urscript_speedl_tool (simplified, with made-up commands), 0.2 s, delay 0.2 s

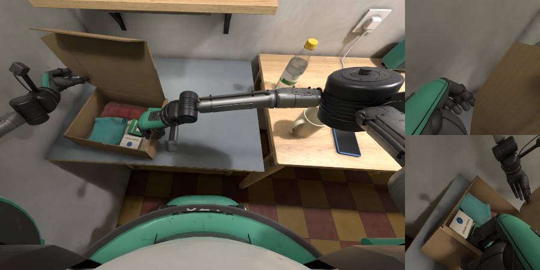R -174 483 247, -18 98 3, -97 -18 16, 4, tips 17 34 124, 25 52 125, 5 52 124, -12 53 121, -27 54 109. L -463 408 461, 46 42 78, 86 1 -51, 50, tips 15 -14 124, 21 -79 126, 4 -80 125, -12 -80 121, -27 -82 110. Base. Head 0 55. Camera 547, 0 89 46, 100 0 0

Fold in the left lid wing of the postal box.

right: speedl(in_tool([0.000, 0.000, 0.000, 0.00, 0.00, 0.00]), a=5)
right: rq_move(255)
right: set_thumb([0.000, 0.000, 0.000])
right: set_index([0.000, 0.000, 0.000])
right: set_middle([0.000, 0.000, 0.000])
right: set_ring([0.000, 0.000, 0.000])
right: set_little([0.000, 0.000, 0.000])
left: speedl(in_tool([0.001, 0.022, 0.009, -0.10, 0.00, 0.05]), a=5)
left: rq_move(123)
left: set_thumb([0.000, 0.000, 0.000])
left: set_index([0.000, 0.000, 0.000])
left: set_middle([0.000, 0.000, 0.000])
left: set_ring([0.000, 0.000, 0.000])
left: set_little([0.000, 0.000, 0.000])
set_base([0.000, 0.000, 0.00])
set_head([0.00, 0.00])
